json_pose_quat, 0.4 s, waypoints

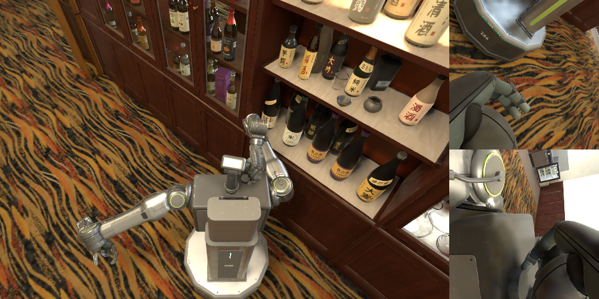R 105 -72 1047, -34 54 -77, -87 -50 3, 34, tips 18 17 148, 18 86 149, 8 52 88, -12 48 79, -25 47 71. L -137 701 527, -97 -15 -20, -24 79 56, 70, tips 18 -12 148, 28 -99 149, 8 -99 149, -12 -48 78, -26 -46 71. Camera -557 69 2110, 62 -3 -79, -1 -100 3
{"right": {"position": [0.105, -0.072, 1.047], "rotation": [0.159, -0.811, 0.475, 0.302], "gripper": 0.034, "thumb": [0.018, 0.017, 0.148], "index": [0.018, 0.086, 0.149], "middle": [0.008, 0.052, 0.088], "ring": [-0.012, 0.048, 0.079], "little": [-0.025, 0.047, 0.071]}, "left": {"position": [-0.137, 0.701, 0.527], "rotation": [0.614, 0.288, -0.721, -0.143], "gripper": 0.070, "thumb": [0.018, -0.012, 0.148], "index": [0.028, -0.099, 0.149], "middle": [0.008, -0.099, 0.149], "ring": [-0.012, -0.048, 0.078], "little": [-0.026, -0.046, 0.071]}}

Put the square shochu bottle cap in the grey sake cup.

{"right": {"position": [0.105, -0.073, 1.047], "rotation": [0.158, -0.811, 0.475, 0.303], "gripper": 0.033, "thumb": [0.018, 0.016, 0.148], "index": [0.018, 0.080, 0.149], "middle": [0.007, 0.051, 0.089]}, "left": {"position": [-0.138, 0.701, 0.527], "little": [-0.025, -0.047, 0.071]}}
